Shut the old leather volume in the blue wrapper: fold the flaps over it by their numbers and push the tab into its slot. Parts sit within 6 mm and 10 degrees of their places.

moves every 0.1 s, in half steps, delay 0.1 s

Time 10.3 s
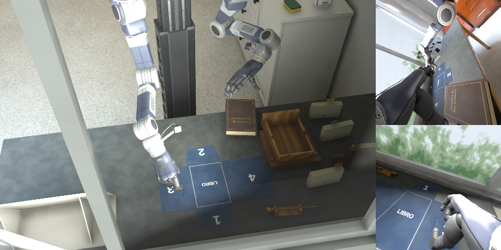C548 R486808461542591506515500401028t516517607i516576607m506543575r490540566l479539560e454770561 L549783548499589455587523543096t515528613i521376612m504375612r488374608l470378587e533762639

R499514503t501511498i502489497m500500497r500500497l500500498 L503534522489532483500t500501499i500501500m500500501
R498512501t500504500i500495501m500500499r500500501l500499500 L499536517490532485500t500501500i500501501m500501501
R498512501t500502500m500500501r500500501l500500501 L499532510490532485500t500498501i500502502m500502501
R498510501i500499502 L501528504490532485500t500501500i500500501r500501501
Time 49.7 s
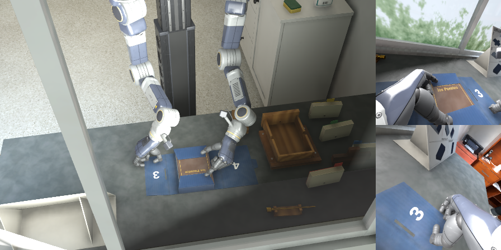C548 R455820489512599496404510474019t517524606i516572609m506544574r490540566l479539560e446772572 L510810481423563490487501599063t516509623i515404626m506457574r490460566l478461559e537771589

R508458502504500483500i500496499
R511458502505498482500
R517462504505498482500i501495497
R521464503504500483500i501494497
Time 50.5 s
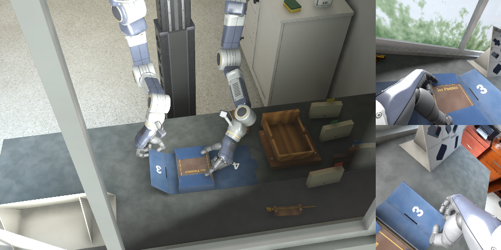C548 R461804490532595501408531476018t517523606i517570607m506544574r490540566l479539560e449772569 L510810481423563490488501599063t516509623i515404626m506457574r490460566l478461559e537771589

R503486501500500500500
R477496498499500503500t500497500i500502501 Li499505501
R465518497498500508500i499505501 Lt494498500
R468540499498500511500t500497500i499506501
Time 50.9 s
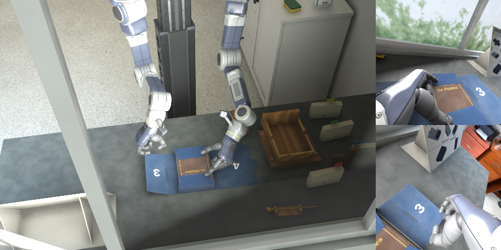C548 R460802490531595501408530475019t517522606i518568607m506544574r490540566l479539560e451772568 L510810481423563490488501599063t516509623i515404626m506457574r490460566l478461559e537771589

R476554499496500512500t500497500i499506501
R483558499496500512500i499505500 Li498504500
R488556500498500511500t499496500i499504500 Li498503500
R494550502497500509500t499497501
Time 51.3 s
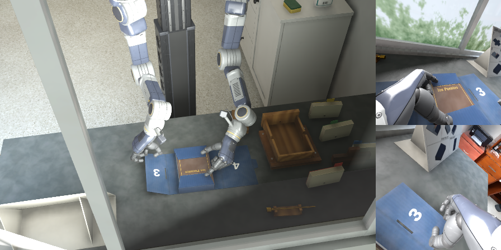C548 R455814489522598499406521475026t517519606i516576607m506544575r490540566l479539560e448772571 L510810481423563490488501599063t516509623i516404626m506457574r490460566l478461559e537771589

R498532501497500507500
R500514500
R500504500
hold
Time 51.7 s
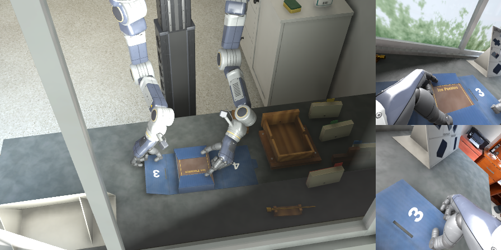C548 R454820489518598498405517475029t516516607i516577607m506544575r490540566l479539560e446772572 L510810481423563490488501599063t516509623i516404626m506457574r490460566l478461559e537771589

hold
Lt493498499
hold
Lt493498500i498504501
Lt493498500
hold
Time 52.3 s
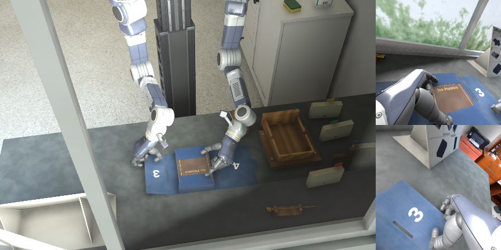C548 R454820489518598498405517475029t516516607i516577607m506544575r490540566l479539560e446772572 L510810481423563490488501599064t516509623i516403626m506457574r490460566l478461559e537771589

hold
Li498502500
hold
R503500501 Li498501500
R508500502
R512500504 Li498500500
R514500503 Li498500499
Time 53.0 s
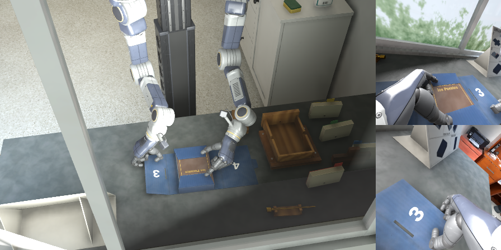C548 R455820489518598498405517475029t516516607i516577607m506544575r490540566l479539560e447772572 L510810481423563490488501599063t516509623i515403626m506457574r490460566l478461559e537771589

R512496504 Li498499499
R511486502 Li498498499
R508480502
R508480502
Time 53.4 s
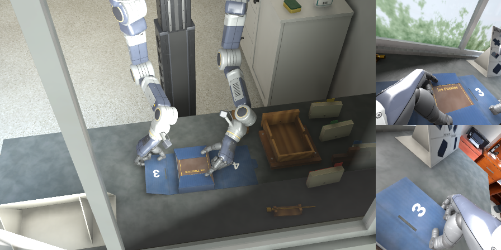C548 R457819490518598498405517475029t516516607i516578607m506544575r490540566l479539560e447772572 L510810482423563490488500599063t516508623i516403626m506457574r490460566l478461559e537771589

R511480502
R513480501
R514482503497498502500t499497503i499503504
R518480505493492504500i499503504
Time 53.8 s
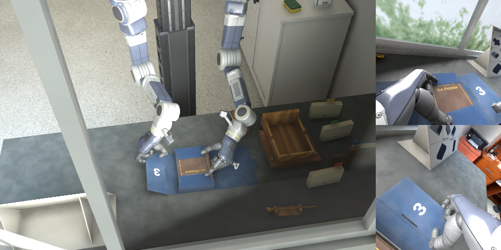C548 R459814490518598498405517475030t516516607i516578608m506544575r490540566l479539560e448772571 L510810482423563490488500599063t516508623i515402626m506457574r490460566l478461559e537771589

R521474510489488505500t499495506i499506508m500500499 Lt494499499
R525468512486486504500i500505507
R527462516485482503500t500497506i500506508 Lt494499500
R528458517483478496500
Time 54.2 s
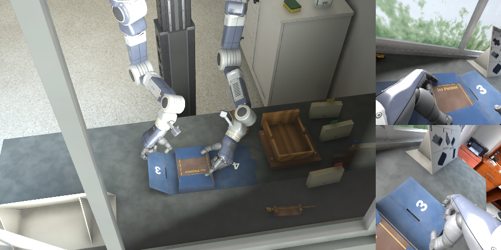C548 R464809492516598491407512466039t515511613i514586616m506544574r490540566l479539560e445772573 L510810482423563490488501599064t516509622i516402626m506457574r490460566l478461559e537771589

R529460519481476493500t501496506i501503506m500500501
R532464520480474491500t500498504
R532470520479474490500t500498503 Li497499499
R530476521479472490500i500497501
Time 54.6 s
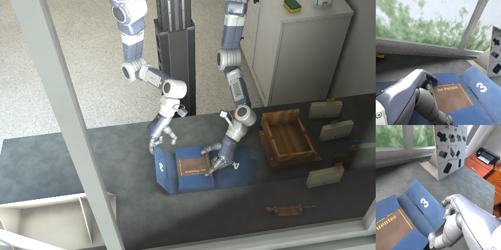C548 R471800495522596481415509449046t515507620i515593624m506544574r490540566l479539560e437772579 L510810482423563490488501599064t516508623i516402626m506457574r490460566l478461559e537771589

R528480520481472489500t500498501 Lt494498500
R525486517481472486500i500495500 Li497500500
R521492515482472483500t498499500 Li498501500
R519494514484470482500i500495499 Lt494499499
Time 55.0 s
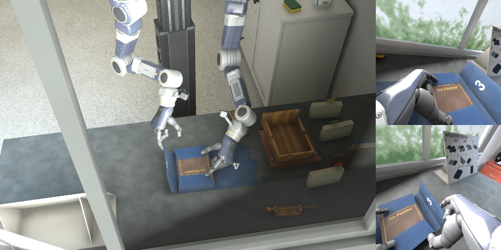C548 R477795499535590473428507431047t515506621i515591624m506544575r490540566l479539560e426769586 L510810482423563491488500599063t516508623i515402625m506457574r490460566l478461559e537771589

R516498513485470484500t499500500i500496499
R515502512485470481500i500497498e444470527
R514508510489472479500e446470523 Lt495498500i498502500
R513514508492472477500
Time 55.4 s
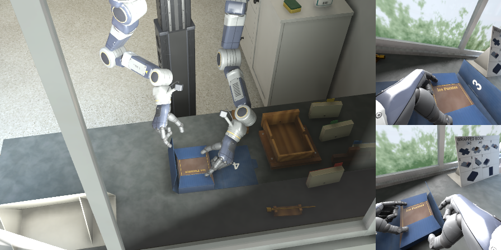C548 R482795502552581473447506416045t513506621i515588623m506544575r490540566l479539560e414764593 L510810482423563490488501599064t516509623i515402625m506457574r490460566l478461559e537771589

R510522505493474478500 Li498503501
R508534505497478481500
R502542503499486484500 Li498504500
R498544501501492490500 Li498503500
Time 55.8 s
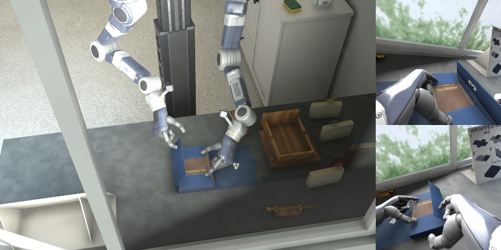C548 R485799503569570481465510407044t514506621i515587622m506544575r490540566l479539560e405758595 L510810482423563490488501599063t516508623i515403626m506457574r490460566l478461559e537771589

R500538500i500501500
R506526501
R508520502t501500500
R507518500
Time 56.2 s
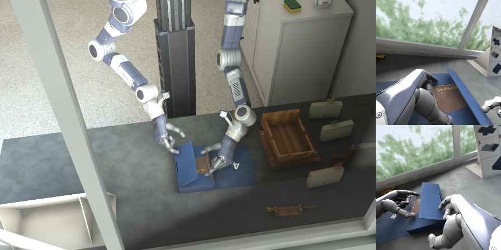C548 R485806504573567484469511406044t514506621i516586622m506544575r490540566l479539560e405758595 L510810482423563490488501599063t516508623i515403626m506457574r490460566l478461559e537771589

R506516501 Li498504501
R506512501i498502501 Lt494498500
Ri498503501
hold
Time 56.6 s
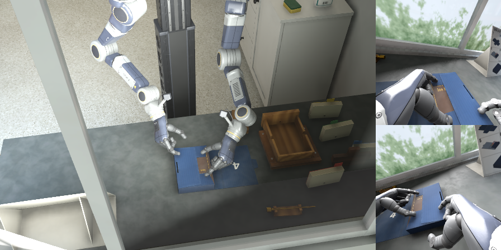C548 R486808503573566483469510406044t514506621i516586622m506544575r490540566l479539560e407759596 L510810482423564490488501599063t516508623i515403626m506457574r490460566l478461559e537771589

Ri497503500
Li498503500
R501512502i497504500
R501512502 Li498502500
Ri497504500
hold
Ri497505500
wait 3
Ri497505500
Lt494494502i498508502
Ri497506500 L504504507t494496501i498505501
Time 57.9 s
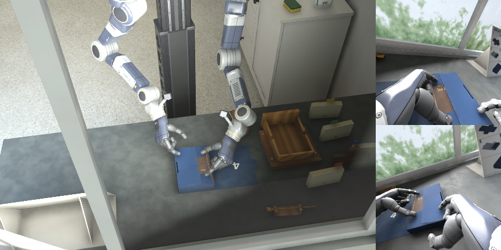C548 R486808504573566483469509405044t515506621i515587622m506544575r490540566l479539560e407759596 L510810482423563490488500599063t516508623i515402626m506457574r490460566l478461559e537771588

L513494508501502497500t495494501i499508501
L520482509495510492500t494497500i499504500
Ri496507499 L524474508487520484500t498497501i500496499
L526470507484524479500t502497501i500491498
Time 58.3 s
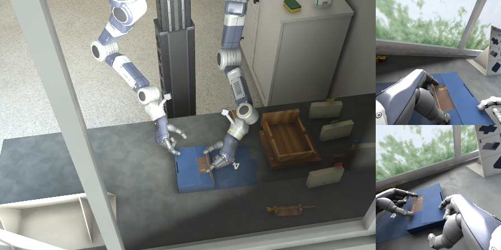C548 R486808503573566483469509405044t515506621i515587622m506544575r490540566l479539560e407759596 L512808483425566492491502600052t512503624i514413628m506457574r490460566l478461559e537771589

L529474508484526479500t504486501i501501500m500500498r500500498l501500498
L530480509484526479500t503500499i500492497m500500501r500500501l501500500
Ri497507500 L531484511484526479500t502502499m500500501r500500501l500500501e499496484
L532488513484526479500t501505499i500489497r500500501
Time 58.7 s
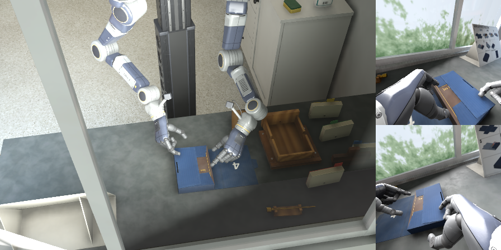C548 R486808503573566483469509405044t515506621i515587622m506544575r490540566l479539560e407759596 L519803485435576497511514598044t514494626i515413628m506457573r490460565l479461558e539770586

L533492514484526479500t500499500i500496498
L534496516482526480500t500497499i500502498
Ri497508500 L533500514482526480500t500497498
L532502513484526479500t500496495i500490498
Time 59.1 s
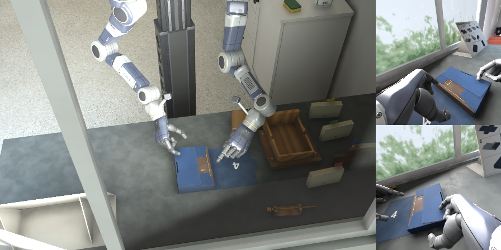C548 R486808504573566483469509405045t515506621i515587622m506544575r490540566l479539560e407759596 L526801488447585498533522592049t515497625i515408627m506457574r490460566l478461560e539770584

L532506513484526479500t500491497i501500500m500500499r500500499l501500499
L532510513485526481500t500499498i500499499m500499500r500500499l501500500
L534514511485526481500t500498494i500509495r500499500
Ri498508500 L534516511484526479500t500498491i500508490m500500501r500500501
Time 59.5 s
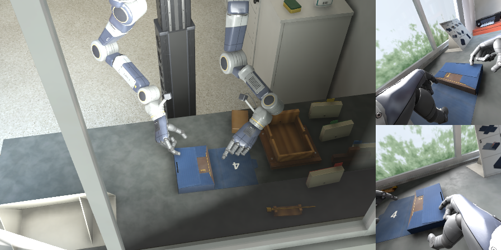C548 R486808504573566483469509405045t515506621i515587622m506544575r490540566l479539560e407759596 L534803491461592496554526580043t515490621i515408626m506456574r490460566l479461559e541769582

L534520511484524479500t500496491i501512483
L536522512484524479500t501495491i500505491
Ri498509500 L539526515484526479500t501494494i500503492
L539528515484526479500i500504496
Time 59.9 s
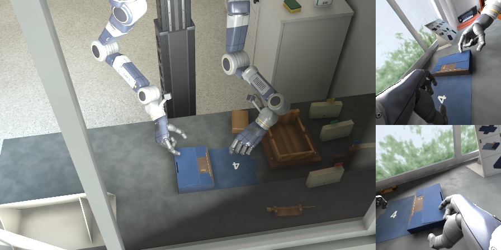C548 R486808504573566483469509405044t515506621i515587622m506544575r490540566l479539560e407759596 L542807494474596491572525565033t516487610i516420611m506456575r490460567l479461560e543769580

Ri497509499 L538532514484526479500t500495500i501507498m500500498r500500498l500500499
L531532511484526479500t500499500i500501500m500500499r500500499l499500500
Rt499500500 L522530507484526479500t500498499i500501499l499500500
L513524508484524479500t500492497i501508497m500500499r500500499l500500499
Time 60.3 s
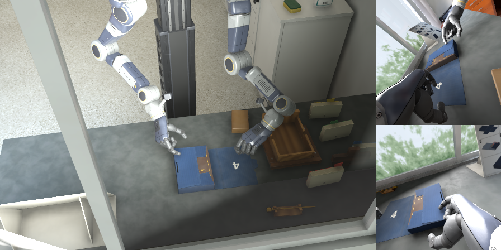C548 R486808504573566483469509405045t515506621i515588622m506544575r490540566l479539560e407759596 L550814497487598483587520546025t516481607i516425608m506456574r490460565l479461559e546769580

Rt501500500 L507518507485522481500t501496500i501505500m500500501r500500501l501500500
L503510505490516488500i500503501
L502506503496508493500t500502501i500500501m500500501r500500501
Rt499500500 Lt500494498i501509497m500500498r500499498l500500499
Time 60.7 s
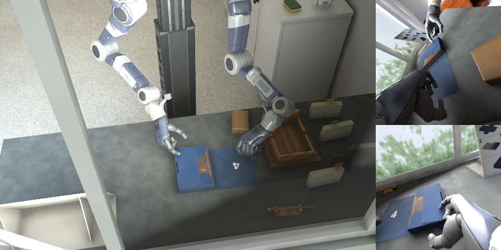C548 R486808504573566483469510405045t515506621i515588622m506544575r490540566l479539560e407759596 L553818498496597474595512530018t517476606i517430607m506456574r490460566l479461559e546769581

Lt499501500i500501500m501500500r499500500l500500501
Lt500501500i500498501m500500501l500500501
Lt500502501m500500501r500500501l500500501
Ri496508499
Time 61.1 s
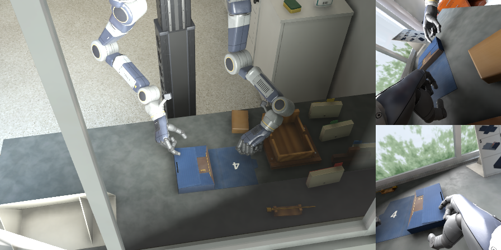C548 R486808504573566483469510405045t514506621i515588622m506544575r490540566l479539560e407759596 L553818498497596474595510529017t516476606i517432607m507457574r490460566l479461560e546769582

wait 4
Ri497508500 L499500498
hold
hold
hold
L500508500
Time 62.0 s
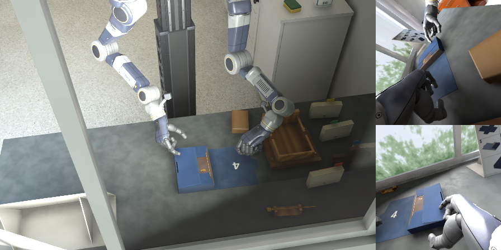C548 R486808504573566483469509405045t514506621i515588622m506544575r490540566l479539560e407759596 L553818498497597474595511529017t517476606i517430608m506457574r490460566l479461560e546769582

L500514500
L502516499
L501514497
L496510498
